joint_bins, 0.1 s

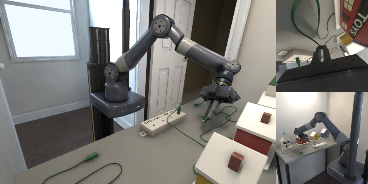R joints -23 53 61 -45 84 -40, 608 62 65, 10 -72 -69, 95 -14 28, 11. Torso joints 387. Base. Camera 797 -435 309, -73 61 -33, 63 77 3

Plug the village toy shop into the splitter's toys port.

134 117 140 128 110 149 0 128 128 128 128
